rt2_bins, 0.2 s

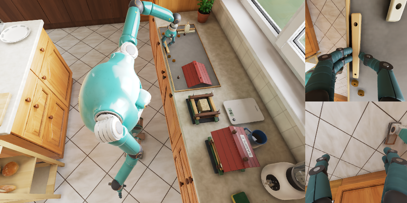R 2 -435 414, 1 0 -100, 0 100 0, 126, tips 0 -75 146, 12 74 147, -12 74 147. L 281 610 926, -21 -5 -98, 95 22 -22, 13, tips 0 14 143, 12 -17 145, -12 -16 145. Base. Camera 249 -484 1866, -4 50 -86, 100 8 0

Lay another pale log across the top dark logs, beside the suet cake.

0 128 128 128 128 128 128 0 128 128 128 128 128 128 128 128 128 129 126 138 128 128 128 255 128 128 128 128 128 128 128 128 128 128 128 128
